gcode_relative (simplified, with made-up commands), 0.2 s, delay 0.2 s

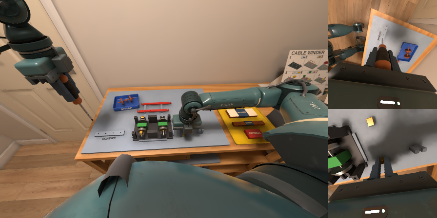R 333 -197 35, 0 -1 -100, -28 -96 1, 11. L 455 169 277, 0 0 -100, 99 -16 0, 29. Base. Head -18 47. Camera 105 -25 498, 65 -21 -73, -31 -95 0

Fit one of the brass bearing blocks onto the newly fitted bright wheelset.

T1 G91 G1 X0.1 Y-0.3 Z19.1 A0.0 B0.0 C0.0 S0.3
T2 G91 G1 X0.0 Y0.0 Z0.0 A0.0 B0.0 C0.0 S0.0
